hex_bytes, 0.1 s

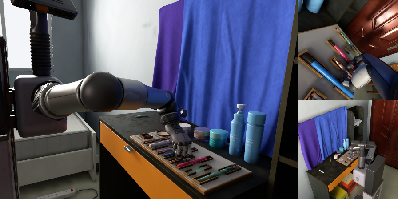R 112 297 594, 0 100 0, 44 0 -90, 7, tips 15 25 90, 16 52 91, 6 37 56, -8 34 51. Base. Camera 1061, 1 18 98, 100 -3 0

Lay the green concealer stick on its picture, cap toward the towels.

8068017E5800800800E7E8008008008008008008007FB80E8007FE80C800800800
